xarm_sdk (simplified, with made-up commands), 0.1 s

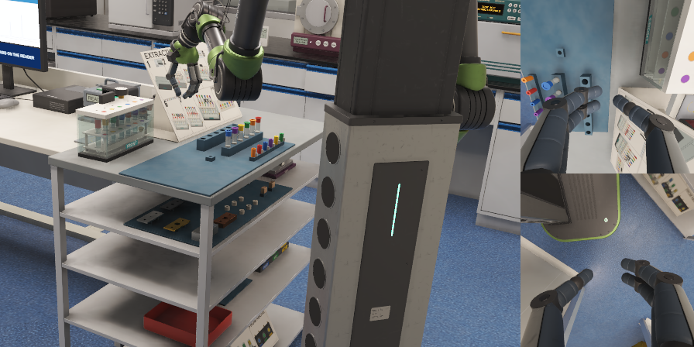R 151 -223 713, 0 0 -100, 100 0 0, 39, tips 0 -29 145, 12 28 147, -12 28 147. L 606 271 1037, 1 0 -100, 74 67 1, 16, tips 0 17 144, 12 -16 146, -12 -17 146. Base. Camera -1176 649 1435, 89 -32 -33, -31 -95 7
right.set_servo_cartesian([151.3, -223.4, 712.9, -180.0, 0.1, 90.1])
right.set_gripper_position(266)
right.move_thumb(0.0, -28.9, 145.2)
right.move_index(11.5, 27.6, 146.7)
right.move_middle(-11.5, 27.6, 146.7)
left.set_servo_cartesian([606.1, 270.9, 1036.6, 179.6, 0.3, 132.4])
left.set_gripper_position(106)
left.move_thumb(0.0, 16.8, 144.5)
left.move_index(11.5, -15.6, 146.0)
left.move_middle(-11.5, -16.6, 145.9)
base.move(0.0, 0.0, 0.0)

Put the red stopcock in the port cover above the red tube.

right.set_servo_cartesian([151.3, -223.3, 713.0, -180.0, 0.2, 90.1])
right.set_gripper_position(267)
right.move_thumb(0.0, -28.7, 145.5)
left.set_servo_cartesian([572.6, 210.4, 1019.1, 179.9, -0.1, 133.4])
left.set_gripper_position(28)
left.move_thumb(0.0, 9.5, 141.9)
left.move_index(11.5, -9.9, 144.5)
left.move_middle(-11.5, -10.9, 144.4)
